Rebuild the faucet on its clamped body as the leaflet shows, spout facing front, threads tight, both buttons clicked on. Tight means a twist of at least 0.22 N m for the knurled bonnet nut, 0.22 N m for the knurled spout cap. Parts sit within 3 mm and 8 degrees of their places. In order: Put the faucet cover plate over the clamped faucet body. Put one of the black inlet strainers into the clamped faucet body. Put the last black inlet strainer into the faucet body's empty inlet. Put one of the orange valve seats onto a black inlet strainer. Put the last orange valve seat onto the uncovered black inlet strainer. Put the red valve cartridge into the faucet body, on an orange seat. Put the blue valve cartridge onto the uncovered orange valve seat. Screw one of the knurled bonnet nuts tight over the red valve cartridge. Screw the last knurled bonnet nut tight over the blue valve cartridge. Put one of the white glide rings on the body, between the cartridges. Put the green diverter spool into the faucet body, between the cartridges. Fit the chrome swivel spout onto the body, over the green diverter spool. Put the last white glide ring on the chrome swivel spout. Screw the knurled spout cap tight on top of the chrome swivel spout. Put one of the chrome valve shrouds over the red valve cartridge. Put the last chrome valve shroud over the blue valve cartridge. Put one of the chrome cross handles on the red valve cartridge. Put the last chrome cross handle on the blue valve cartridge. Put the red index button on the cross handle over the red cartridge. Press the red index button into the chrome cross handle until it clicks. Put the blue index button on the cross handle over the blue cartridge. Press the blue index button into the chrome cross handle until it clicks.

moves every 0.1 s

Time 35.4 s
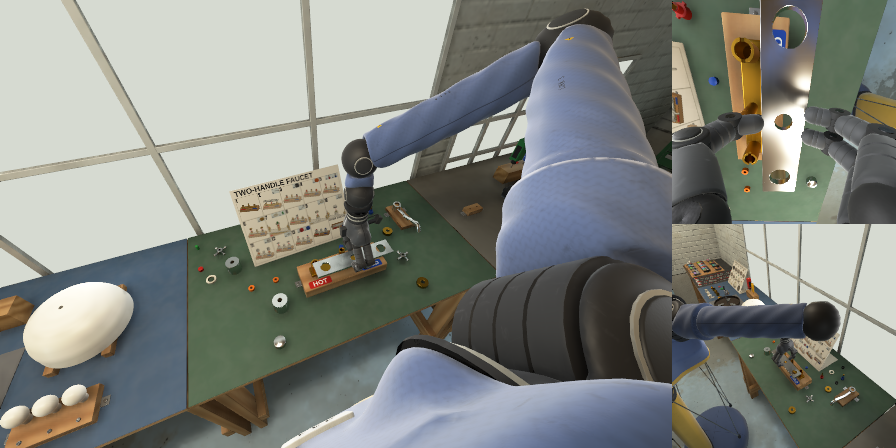C546 R514672376501600498538498407046t500464660i515533661m485533661e605530385

hold
R496499505e504510500
R491501511e503517502
R489502515499500500500e501518503
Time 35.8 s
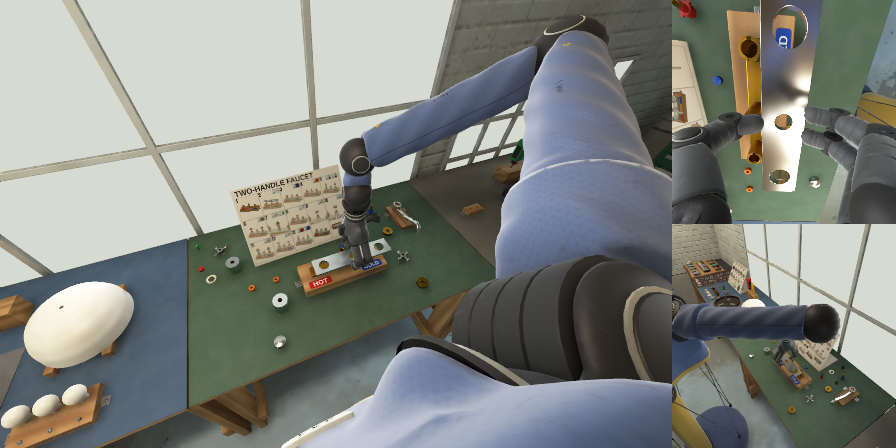C546 R512673379501600498538498407046t500464660i515533661m485533661e605533386

R488502517e500517503
R488502517e497517504
R488502516e497517504
R490501513e498514503
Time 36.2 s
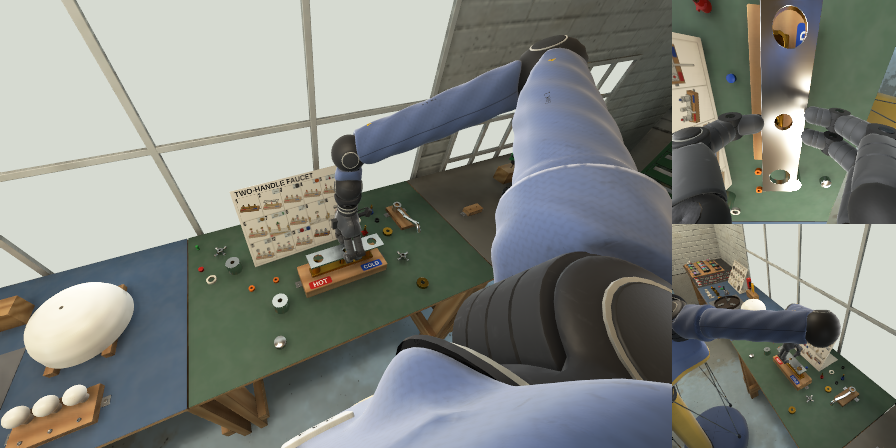C546 R507675386501600497538497407046t500464660i515533661m485533661e602540388

R494500508e503513500
R497499503e504510499
Re504509499
hold
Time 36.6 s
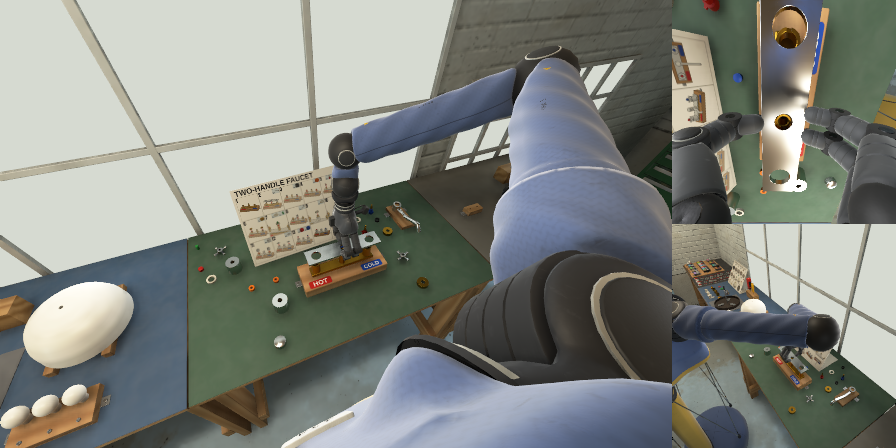C546 R505676389501600497538497407046t500464660i515533661m485533661e602544388

hold
R499498499
hold
hold
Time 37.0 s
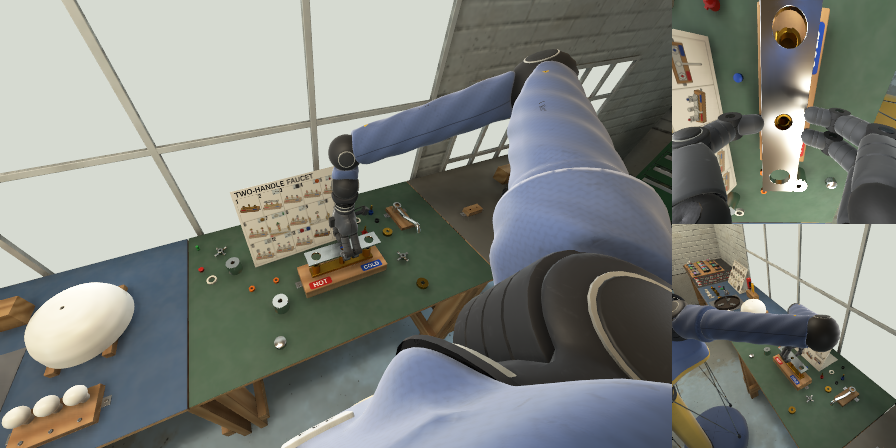C546 R505676389501600497538497407046t500464660i515533661m485533661e603545388

hold
R498498498500501500500
R497498498
R498499498
R499500498
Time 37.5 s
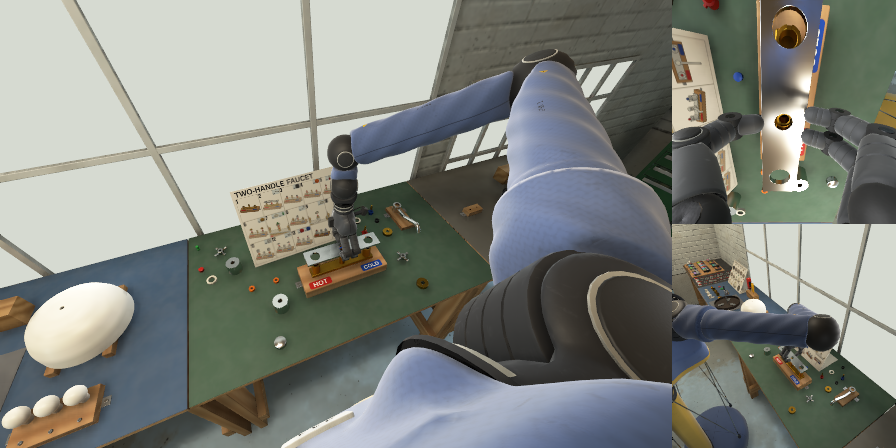C546 R505677389501600497537497407046t500464660i515533661m485533661e602545389

R500501498
R500501499
hold
hold
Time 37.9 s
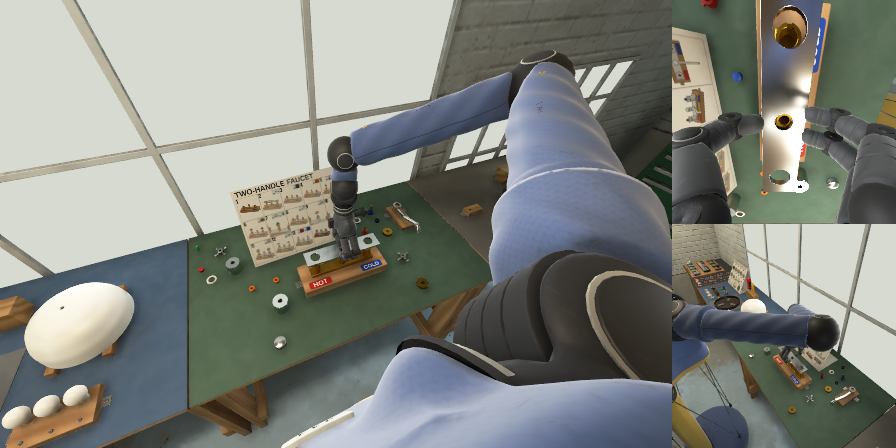C546 R505678389501600497537497407046t500464660i515533661m485533661e602545389

R501502499
R501506499500499500500
R502509499
R501510499
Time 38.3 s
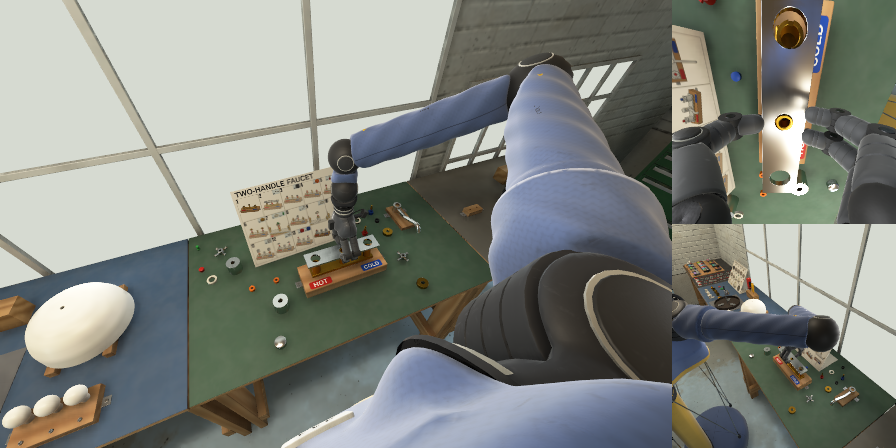C546 R505680389500600497538497407046t500465660i515533661m485533661e602547389

R501509499
R501506498
R501504498
R501504498
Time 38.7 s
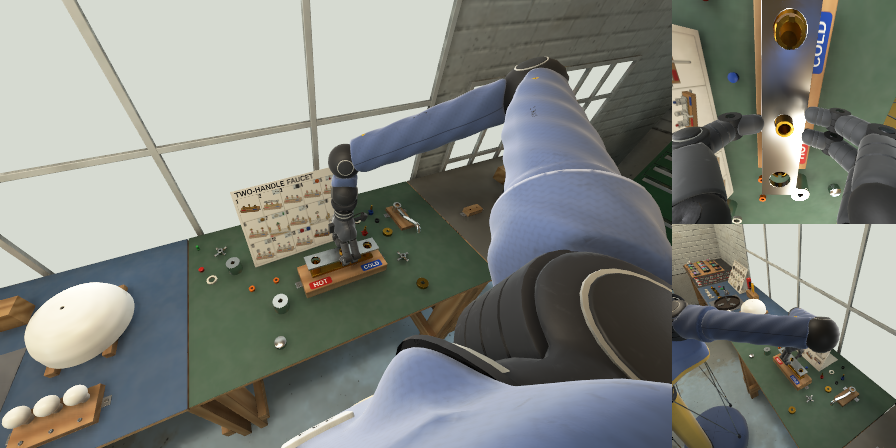C546 R505683389500600497538497407047t500464660i515533661m485533661e601548390

hold
hold
R500501499
R500499499
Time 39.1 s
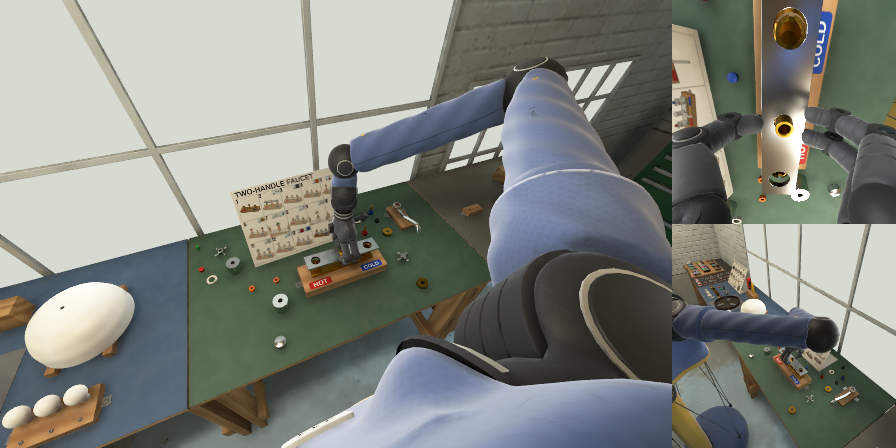C546 R505683389501600497538497407047t500464660i515533661m485533660e601548390

hold
R500499498
R500499497
R501499497500501500500
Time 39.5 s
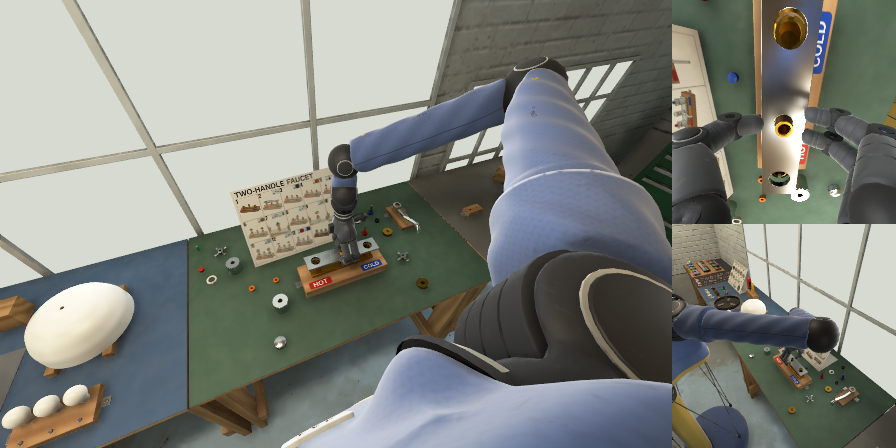C546 R505683389501600497538497407047t500464660i515533661m485533661e601548390

R502499498
R502499499
R502499500501499500500
hold
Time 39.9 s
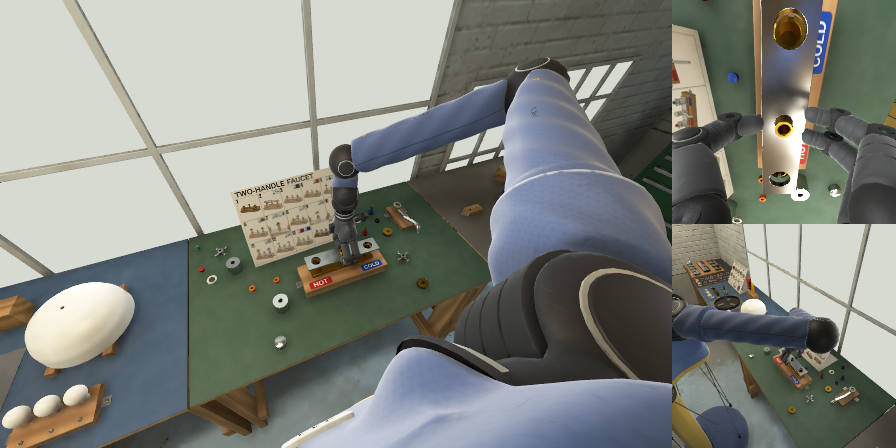C546 R505683389500600497538498407047t500464660i515533661m485533661e602548389

R501500500500500500500
R500500500500501500500
R499499500
R499499499
